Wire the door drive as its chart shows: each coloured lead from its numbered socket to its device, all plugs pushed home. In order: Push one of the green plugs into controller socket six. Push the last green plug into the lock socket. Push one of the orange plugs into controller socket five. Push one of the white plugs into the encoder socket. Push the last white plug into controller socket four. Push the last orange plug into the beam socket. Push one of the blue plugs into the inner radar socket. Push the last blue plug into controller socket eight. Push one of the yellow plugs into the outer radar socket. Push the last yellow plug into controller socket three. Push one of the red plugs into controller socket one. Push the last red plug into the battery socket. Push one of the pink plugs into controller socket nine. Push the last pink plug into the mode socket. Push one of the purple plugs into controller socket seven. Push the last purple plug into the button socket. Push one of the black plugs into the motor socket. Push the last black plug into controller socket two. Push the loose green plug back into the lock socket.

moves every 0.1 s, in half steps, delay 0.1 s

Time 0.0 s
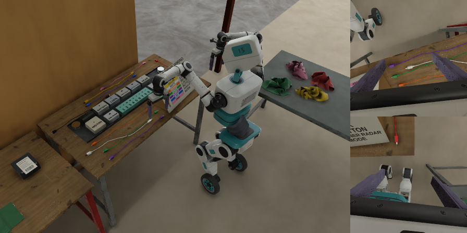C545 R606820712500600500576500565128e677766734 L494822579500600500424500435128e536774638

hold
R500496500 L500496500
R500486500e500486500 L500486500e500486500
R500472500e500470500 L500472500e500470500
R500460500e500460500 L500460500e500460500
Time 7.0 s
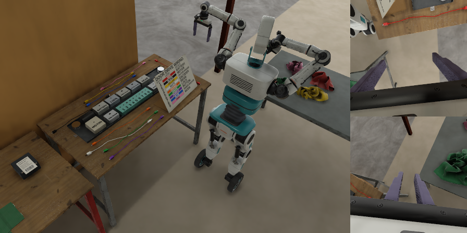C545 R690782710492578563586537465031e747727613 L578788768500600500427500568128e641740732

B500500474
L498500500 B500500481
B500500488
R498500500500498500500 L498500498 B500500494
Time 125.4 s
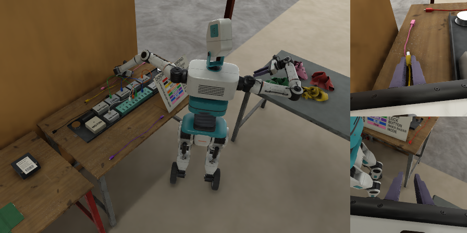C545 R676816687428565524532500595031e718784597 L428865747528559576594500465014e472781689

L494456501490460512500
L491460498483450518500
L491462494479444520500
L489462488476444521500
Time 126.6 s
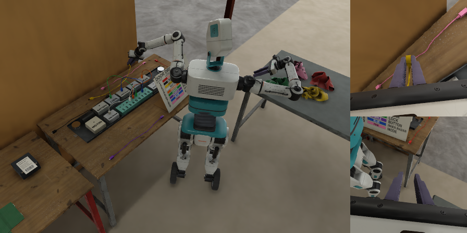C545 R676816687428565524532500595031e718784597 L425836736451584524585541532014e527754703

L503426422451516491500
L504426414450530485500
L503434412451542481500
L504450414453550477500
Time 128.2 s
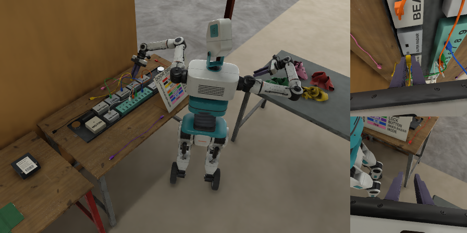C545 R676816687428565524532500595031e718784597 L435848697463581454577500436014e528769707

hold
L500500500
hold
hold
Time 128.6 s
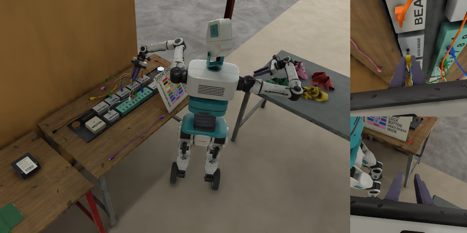C545 R677816687428565524532500595031e718784597 L435850698463581455577500436014e528770707

hold
hold
hold
L502506500
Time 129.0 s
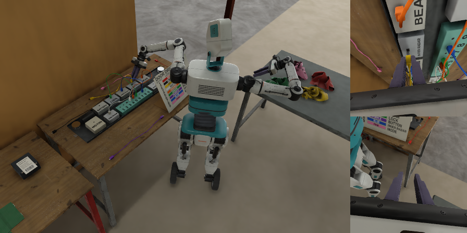C545 R676816687428565524532500595031e718784597 L435850698463581455577500436014e528770707

L502512500
L500514500
L500514500
L500516500
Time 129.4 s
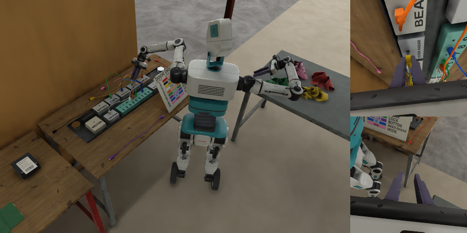C545 R676816687428565524532500595031e718784597 L436852698463581455577500436014e528771707

L500516500
L500512500
hold
hold
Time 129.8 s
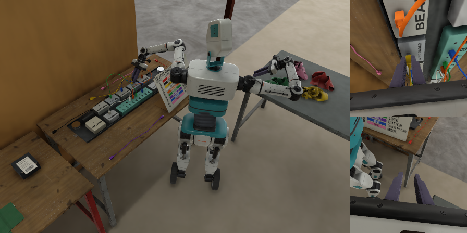C545 R677816687428565524532500595031e718784597 L436854698462581454577500436014e527773707

L500516500
L500526500
L500528500
L500520500
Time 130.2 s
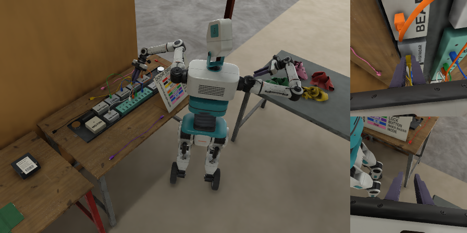C545 R677817687428564524532500595031e718784597 L436856698461580454577500436014e528774707

L500514500
L500504500
hold
hold
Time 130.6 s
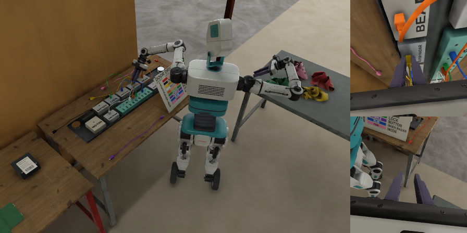C545 R676817687428565524532500595031e718784597 L436856698462580454577500436014e528774707

hold
L500504500502500498510
L500504500502500498508
hold
hold
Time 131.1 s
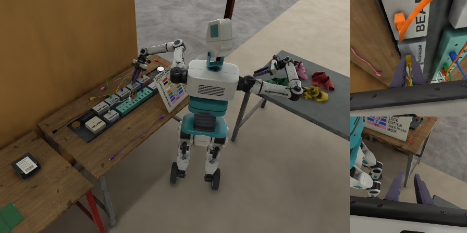C545 R677816687428565524532500595031e718784597 L436856698462581454577500436016e527773707

L498500498
hold
hold
hold
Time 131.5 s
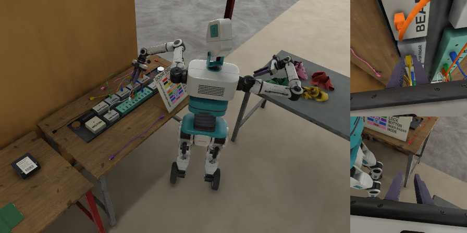C545 R677816687428565524532500595031e718784597 L435856697463581455577500436022e527773707

L511478514
L522452528500500500509
L532428539
L537416546500498502500
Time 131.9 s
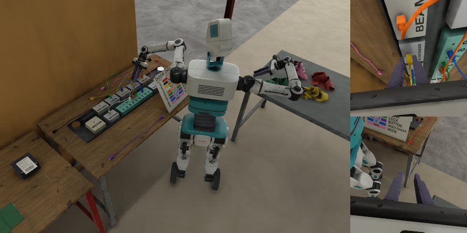C545 R676816687428565524532500595031e718784597 L439849701463581455577500436022e531769706

L529412555503488504500
L518414560507476505500
L504422554512466512500
L493432546520456519500
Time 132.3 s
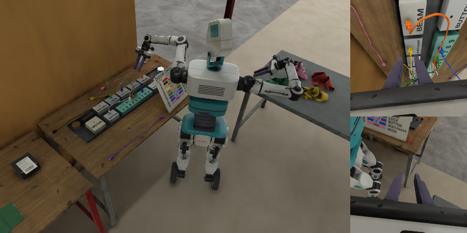C545 R677816687428565524532500595031e718784597 L444830714465582454584506446031e530763705

L468444533526452528500
L442456515531452535500
L420468499537454542500
L408474487539456545500
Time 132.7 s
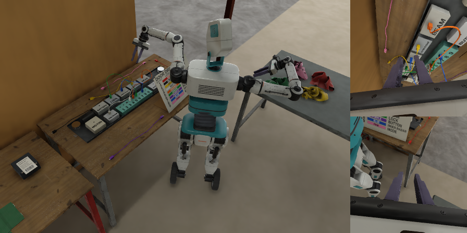C545 R676816687428565524532500595031e718784597 L435818719462583458593534483031e522763706

L400482477541462545500
L397488471543468545500
L397494463545472544500
L398498459544476540500
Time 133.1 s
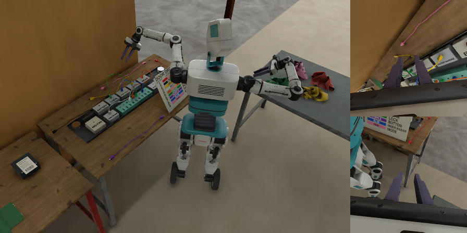C545 R676816687428565524532500595031e718784597 L413815714445579472575561524031e520765706

L401502452546480536500
L405508449547482534500
L410514444546482530500
L417518441546480528500
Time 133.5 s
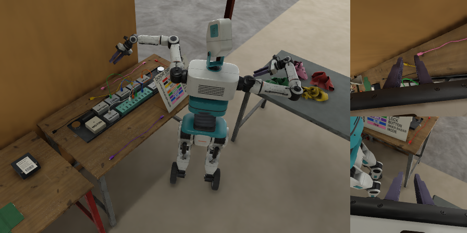C545 R677816687428565524532500595031e718784597 L392816704429570488552563557031e513764705

L425526439545478524500
L434532442545476520500
L447536445540474517500
L460540449535472514500
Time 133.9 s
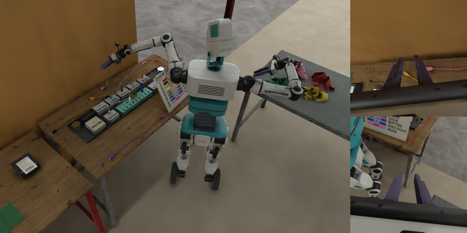C545 R676816687428565524532500595031e718784597 L376821691420560496530545584031e499757700

L468544451533468512500e463532497
L472550452533462512500e467542500
L474562450535454512500e453526487
L479576445536446509500e433506468
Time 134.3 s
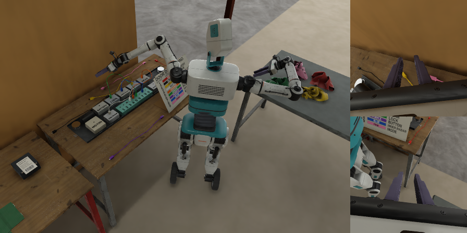C545 R677816687428565524532500595031e718784597 L369832680416554488501523597031e490763698

L490582447531442504500e421492452
L501582455524444499500
L513576461516454497500
L512564467509466496500
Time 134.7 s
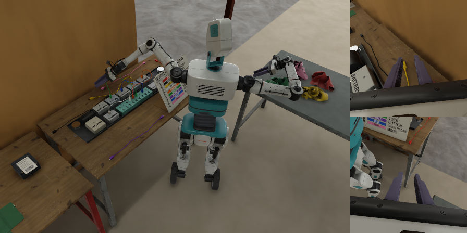C545 R676816687428565524532500595031e718784597 L367850669425557466460502592031e474764688

L497548476506482497500
L484532483
L486516492
hold
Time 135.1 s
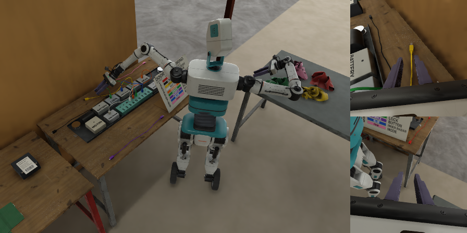C545 R676816687428565524532500595031e718784597 L366859664430559459449500586031e468769684

hold
hold
hold
hold
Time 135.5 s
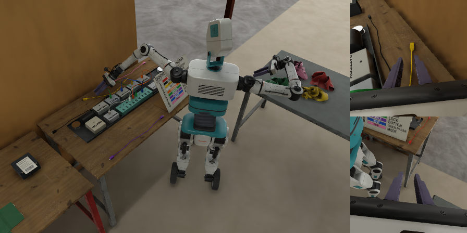C545 R677816687428565524532500595031e718784597 L366859664430559459450500586031e468769684

hold
hold
L500484502
L501464504500500498508
L500438512499506494500
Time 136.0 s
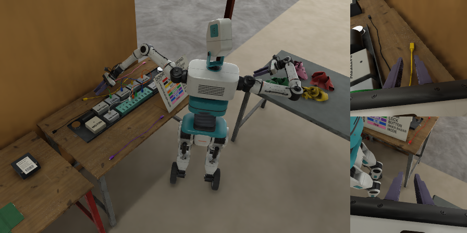C545 R676816687428565524532500595031e718784597 L366857664430559459450500586031e469766684

L499418518500512492500
L496414523506528491500
L494422520509542492500
L487436507507546497500
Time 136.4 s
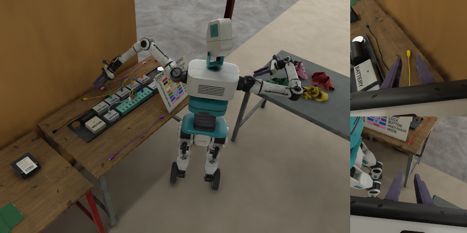C545 R676816687428565524532500595031e718784597 L366840668428564473464500593039e471746677

L478452494505546503500
L470472479500540508500e522540551
L464488470496532511500e504576554
L465514464494524511500e485592538
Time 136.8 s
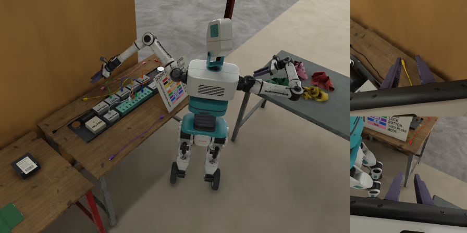C545 R677817687428565524532500595031e718784597 L361831666422563498496498600039e474751683

L472546459494518509500e470594516
L487578462497512505500e468594504
L498596470500508502500e471586496
L502592481502506500500e471568485
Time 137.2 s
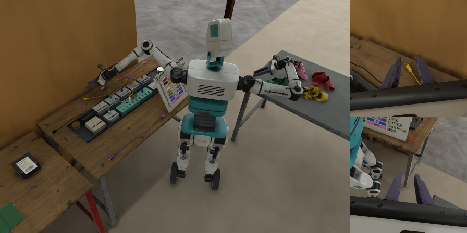C545 R676816687428565524532500595031e718784597 L356843657419559506508501600039e468770684

L500576490502504500500e479548484
L491554498
L482534501
L486516503
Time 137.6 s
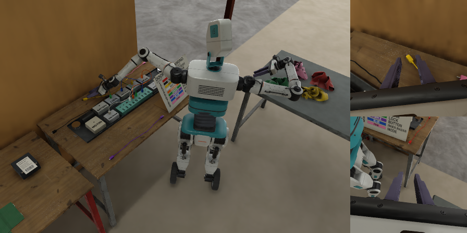C545 R677816687428565524532500595031e718785597 L354858656419558509511500599039e464779681

L496506501
hold
hold
L480516502
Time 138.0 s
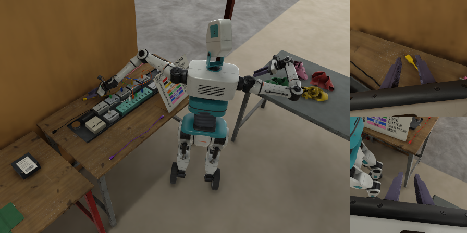C545 R677816687428565524532500595031e718785597 L353859656419559508511500599039e463779680

L462530505
L464534503
L474530503
L484524501
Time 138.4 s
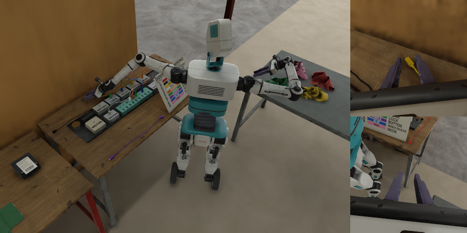C545 R676816687428565524532500595031e718785597 L346866657419559508511500599039e459785674

L490520500
hold
hold
hold
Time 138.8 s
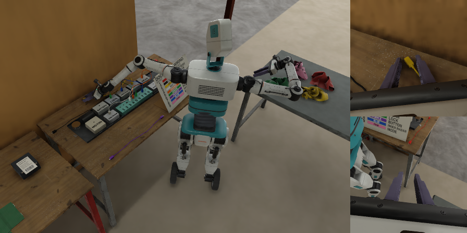C545 R676816687428565524532500595031e718785597 L345869657419559508511500599039e457787672

L500502500500500500461
hold
hold
hold
hold
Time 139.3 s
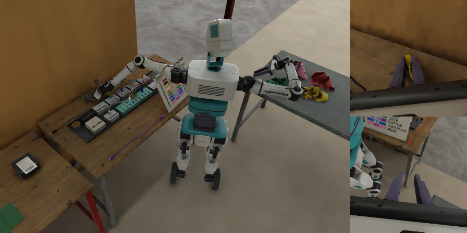C545 R677816687428565524532500595031e718785597 L345869657419558509511500599014e458787672

hold
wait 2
L500476498e498476500
L504448497502498498500
L517430495506500491500
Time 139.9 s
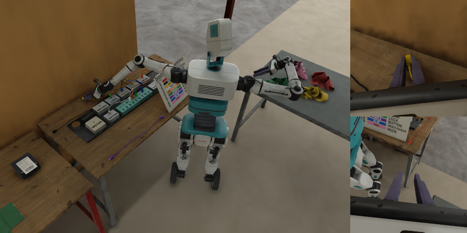C545 R676816687428565524532500595031e718784597 L345863656420559508510500599014e458782673

L530422484511498486500
L546418475515496481500
L559418468518494476500
L571420468521492471500
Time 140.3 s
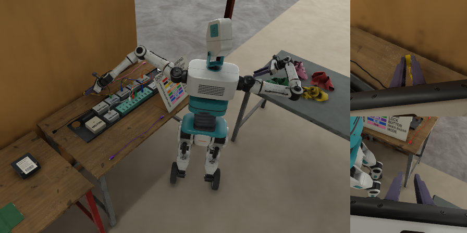C545 R676816687428565524532500595031e718784597 L355846651428568513507488599014e461764674

L580422470523490469500
L588424473522488467500
L595428477522484467500
L603432484524482465500
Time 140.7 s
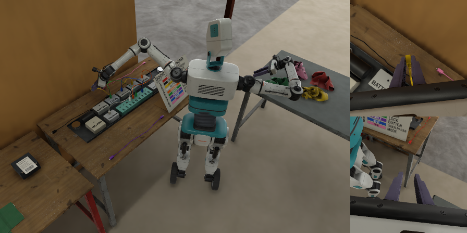C545 R676816687428565524532500595031e718784597 L374829645444580520492471595014e468751676

L610434489525480463500
L615436494525478461500
L618440502523476461500
L623444505519476460500
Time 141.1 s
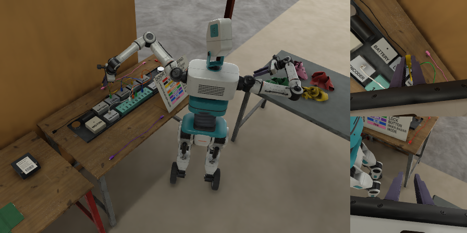C545 R676816687428565524532500595031e718784597 L399815643463589528467459585014e475741677

L625448504516476456500
L616464498512478449500
L600486493509482443500
L573524488509484441500
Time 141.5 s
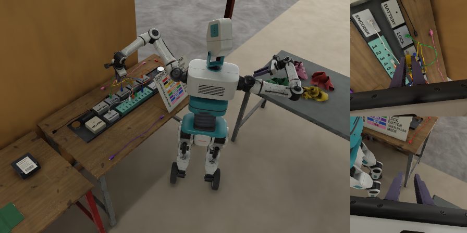C545 R677816687428565524532500595031e718784597 L424807643491594532440469573014e479737677

L544556487511488441500e439508438
L523578492514490444500e427520427
L509588494513492451500
L504594497511492461500
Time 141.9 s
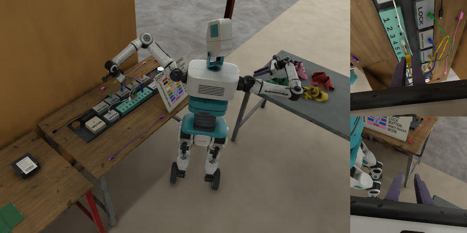C545 R677816687428565524532500595031e718784597 L430823640527587541425492566014e463743663

L500598500507494472500
L498594500503496485500
L498586500
L498568500
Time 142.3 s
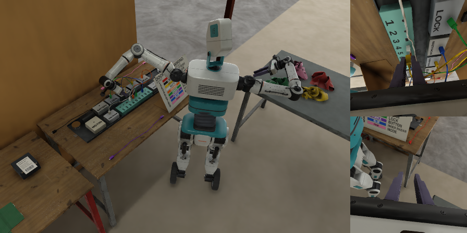C545 R676816687428565524532500595031e718784597 L430843640538580546423501563014e454755655

L500548500
L500526500
hold
hold
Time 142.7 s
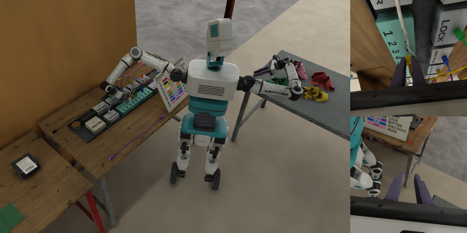C545 R676816687428565524532500595031e718784597 L430850640537581545423500563014e453758654

hold
L500504498
L502510498
L502514500
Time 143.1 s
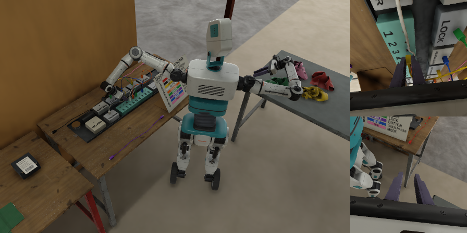C545 R676816687428565524532500595031e718784597 L430851640537581545423500563014e452758654

L500514502
L498516500
L500516500
L500512498
